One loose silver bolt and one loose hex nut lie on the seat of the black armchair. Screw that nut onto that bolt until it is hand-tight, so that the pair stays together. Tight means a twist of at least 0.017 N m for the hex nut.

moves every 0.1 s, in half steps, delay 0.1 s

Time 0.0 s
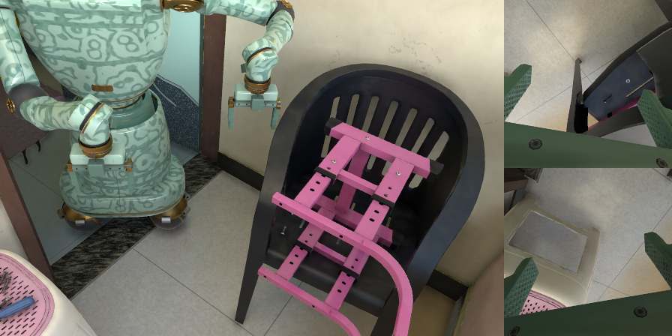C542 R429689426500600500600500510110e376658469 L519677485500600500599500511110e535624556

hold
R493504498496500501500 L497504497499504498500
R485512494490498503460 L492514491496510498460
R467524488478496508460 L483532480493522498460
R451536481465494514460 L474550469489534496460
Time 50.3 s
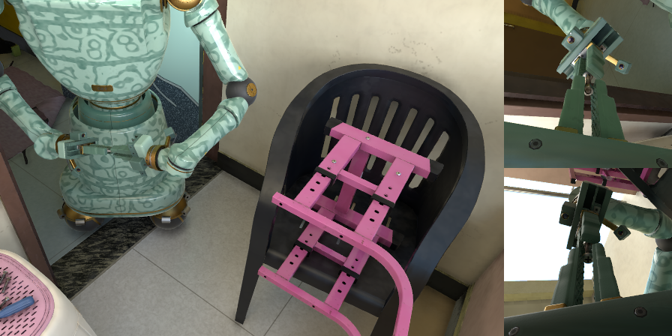C542 R419696470590475463542523588011e319671524 L425694468410525536518596479009e508664510

R500498500600470458500 L501500502401528541500
R500498500600470458500 L501500502401528541497
R500498500599470459500 L498502501401530541497
R498498501599470459500 L498502501401530541497e462522516
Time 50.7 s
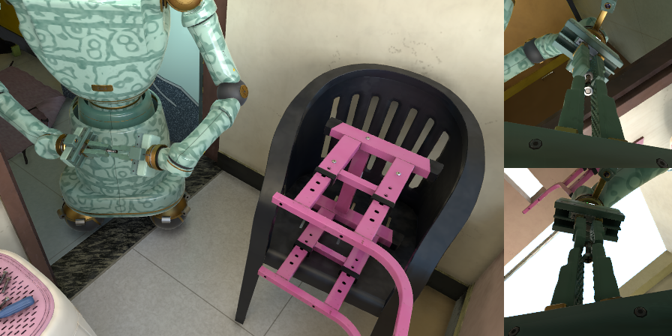C542 R419696470589475463518446582011e315670516 L425694468410525536484557419009e501669514

R498496501600470458500 L500500500401530541497
R500496500600470458500 L500500500401528541497
R500498500600470458500 L500500500401528541500e459516516
R500498500600470458500 L501500502401530541500
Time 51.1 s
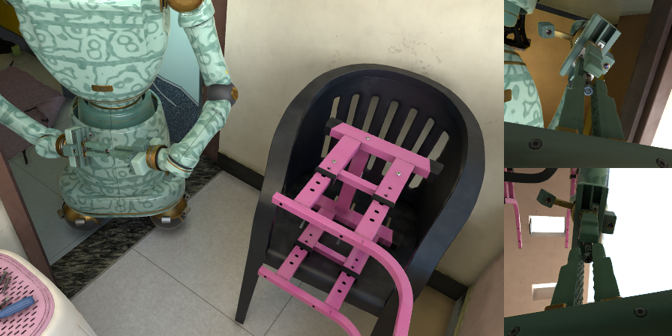C542 R419696470590475463483404523011e313669508 L425694468410525536459482410009e493673518

R499498498600470458500 L500500500403530539500
R499498498599470459500 L500500500403528539500e455512509
R498498501599470459500 L500500500401530541500
R498498501600470458500 L498498501401530541500
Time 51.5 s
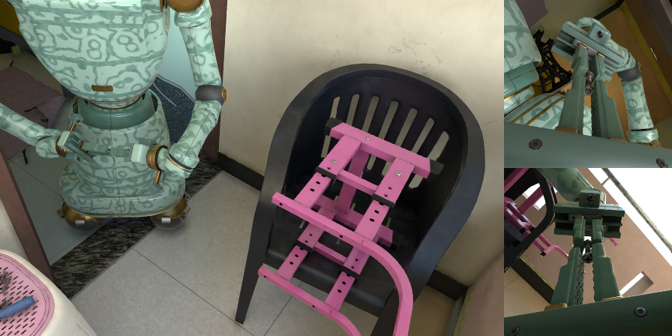C542 R419696470590475463458425449011e312667499 L425694468410525536460419457009e483675520

R500500500600470458500 L500500500401530541500e454508504
R500500500600470458500 L500500500401528541500e466506503
R500500500600470461500 L500498500401530541500
R500498500597470461500 L500498500404530538500
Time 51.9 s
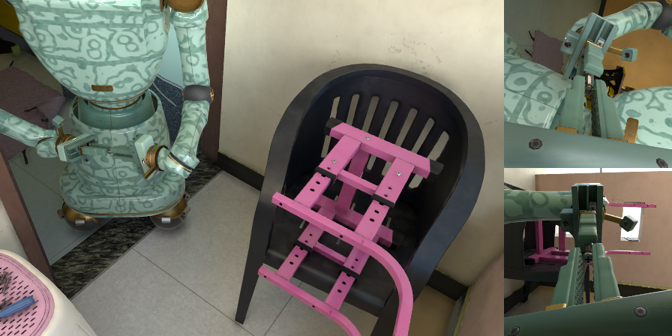C542 R419696470589474463460494408011e313666490 L425695469410525536486406531009e476677521

R498498501590474464500 L498498501414526535500
R500500503572478471500e510490463 L500498500431520529500
R501500502541486484500 L500498500457512517500
R500500500515494493509
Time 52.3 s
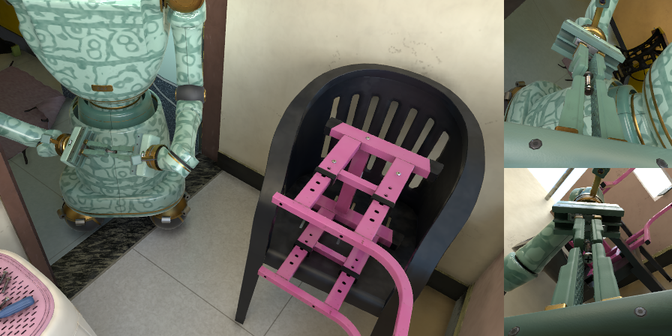C542 R419695470590475463482555418011e315664483 L425694469410525536514439578009e471677521

L500498500498502501500
R501498502494502502500 L500498500506500498500
R501498502469508513500 L500500500529492488500
R500498503442516525500 L501500502556482477500e517500502
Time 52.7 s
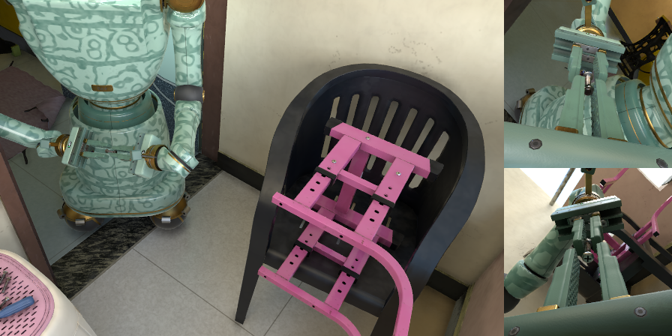C542 R419695470590474463482554418020e314664484 L425694468411525537514438577009e472677521

R500500503420524533500 L500500503580476467500
R500500500406528537500 L500498503593472462500
R500500500398528540500 L500498500599470459500
R498498501398528540500 L500500500600470458500e541492497
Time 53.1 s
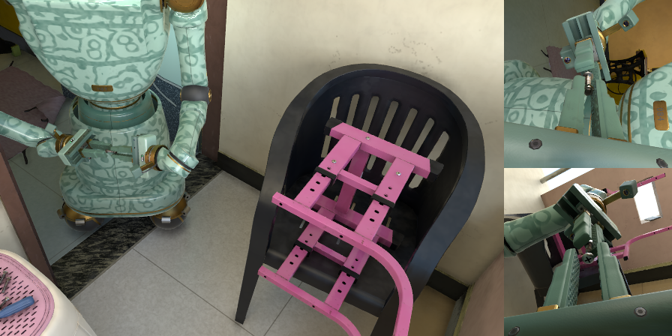C542 R419695470589474463460492409020e313666491 L425694469410525537485405528009e480676521

R498498501401530541500 L501500502599470459500
R501500502398530540500 L501500502599470459500
R501500502398530540500 L501500502600470458500
R500500500398530540500 L500498500600470458500e541488489
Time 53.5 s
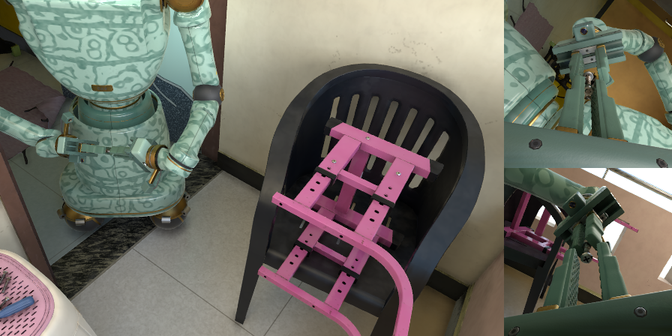C542 R419695470590474464458423451020e312668500 L425694468410525536459421454009e489674519

R498500501401530541500 L501498502600470458500
R500500503401528541500 L501498502599472459500
R501500502400528542500 L501500502599472459500
R500498500398530540500 L500500500600470458500e534484485
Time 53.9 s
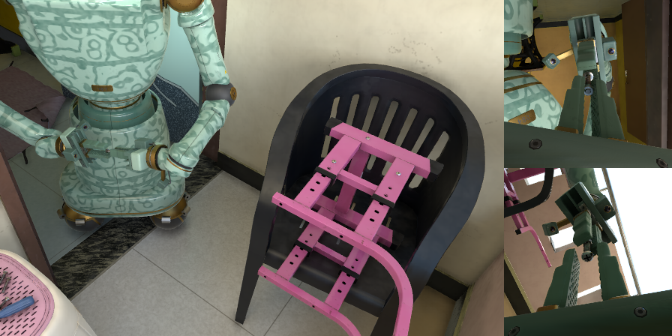C542 R419696470590475464483405525020e313669509 L425694468410525537460488409009e498671516

R500498500400530539500 L500498503600470458500
R501500502400530539500 L498496501600470458500
R500500500400530542500 L500498500600472458500
R500500500400530542500 L500500500599472459500
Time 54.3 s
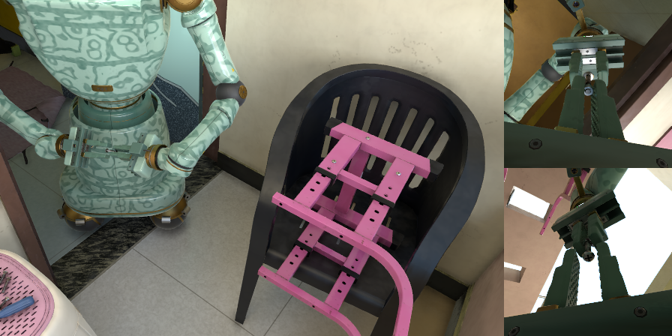C542 R419696470589474464519448583020e316671517 L425694468410526536487563423009e505666512

R500500500401530541500 L501498502599470459500
R501500502400528539500 L501498502600470458500
R500500500400528542500 L501498502600472458500
R500500500400530542500 L500500500600472458500
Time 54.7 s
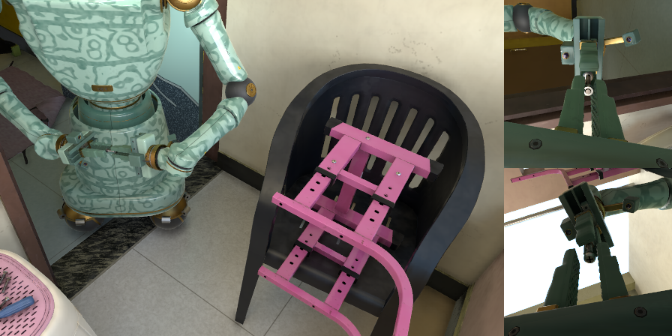C542 R419696470590474464542524587020e320671525 L425694468410525536522597487009e511661507

R500498500400530539500 L500500500600472458500
R500498500400530539500 L500500500600472458500
R500498500400530539500 L500498500600470458500
R500498500400530539500 L500498500599470456500
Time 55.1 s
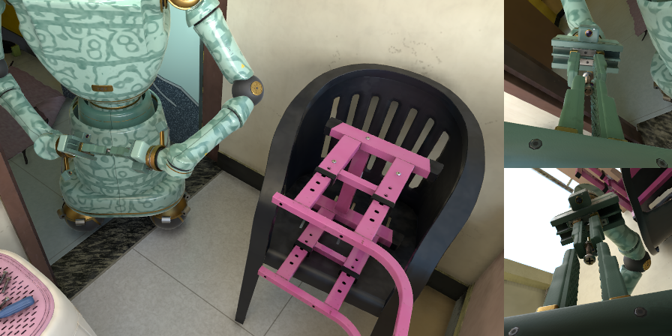C542 R419696470590475464539585535020e325672532 L425694468410525537543568559009e515656502

R500500500400530542500 L500498500599472456500
R500500500400530542500 L500500500600472458500
R501500502398530540500 L501500502600472458500
R501498502398528540500 L501500502599472456500
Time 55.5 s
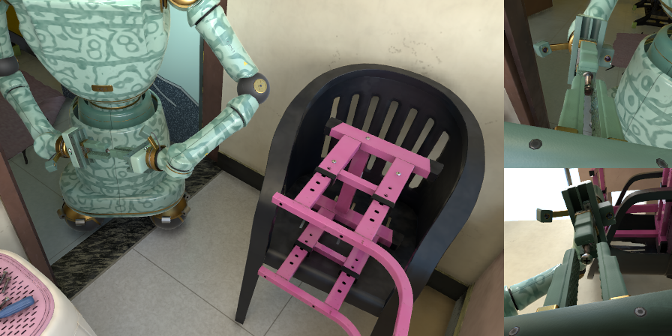C542 R419696470590475463510591461020e330672537 L425694467410525536537496593009e518651496

R498498501401530541500 L500500500599472456500
R500498500403530539500 L500500500598472458500
R500500500412526535500 L501500502587474461500
R500500500426520530500 L503498500572480468500
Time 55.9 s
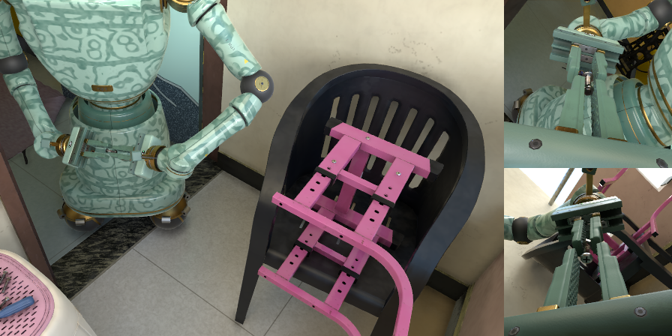C542 R420696470589475463475541412020e335671541 L425694467410525536507427568009e520646491

R500498500457512517500 L500498500543488483500
R501498502484504506497 L500500500515496493500
R498500501497500500496 L498500501
R498500501500500500497
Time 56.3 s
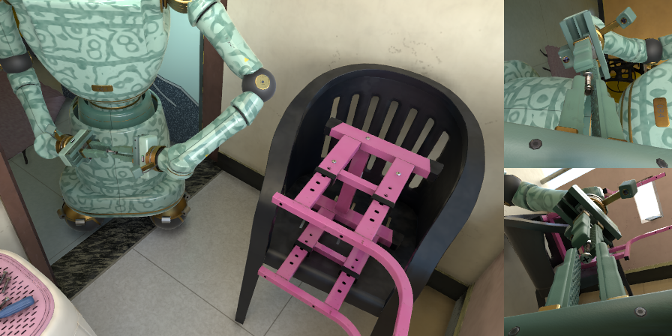C542 R420696470590474464466513407016e336671541 L425694467410525536494412547009e520645490

hold
R500498500500500500497
hold
R500498500500500500497
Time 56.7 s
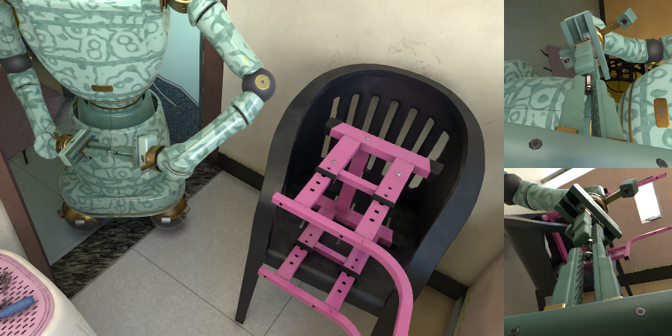C542 R419696471590475464466513407011e336671541 L425694467410526536494412547009e520645490

hold
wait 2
R500500500529492488500 L501500502472508513500
R500500500559482477500 L500500503442516525500
R499498498580476467500 L498498501422522534500
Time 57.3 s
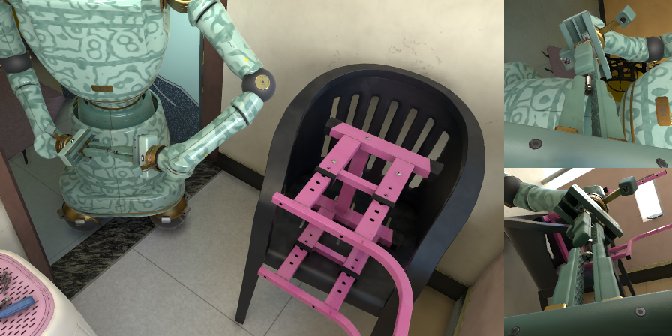C542 R420696471590475464471528408011e335671540 L425694467410525536501419559009e520647492

R499498498593474462500 L498498501408528540500
R500498500599472459500 L498498501402530542500
R500498500600472461500 L500498503400528542500
R500500500600472461500 L500498503400528542500
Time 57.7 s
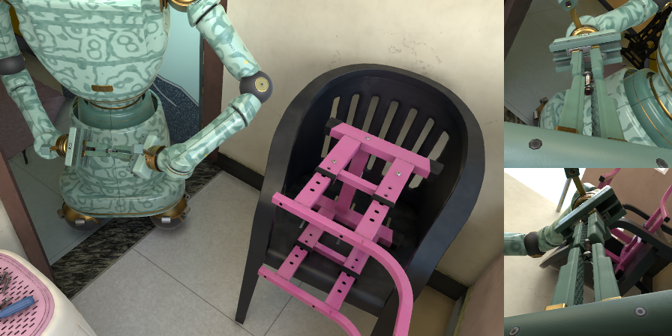C542 R419696471590474464502583445011e330672537 L425694467410525536531476592009e518652497

R500500500597472461500 L500500503402530542500
R500500500599470459500 L498500501402530542500
R500498500600470461500e470500467 L498500501402528542500
R500498500600470461500 L500498503401528541500
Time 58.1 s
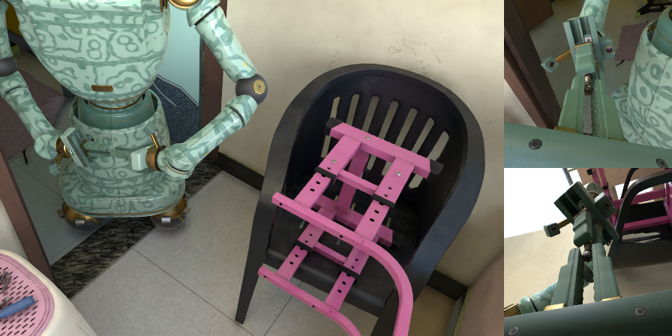C542 R419696471589474464534593516011e325672532 L425694467410525536544552573009e515657502

R500498500597472461500 L500498503401528541500
R500500500597472461500 L498500501401530541500
R500500500597470461500 L498500501402530542500
R499498498599470459500 L498500501402528542497
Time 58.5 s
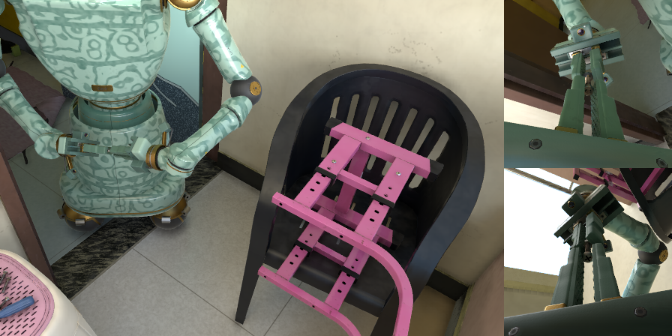C542 R419696471589475463545545577011e320671525 L425694468410526536530595508009e511662507

R499498498599470459500 L498500501401528541497
R500498500599470459500 L500500503401528541497
R502498499599472459500 L501500502401530541500
R502498499597472461500 L500500500401530541497e465524521
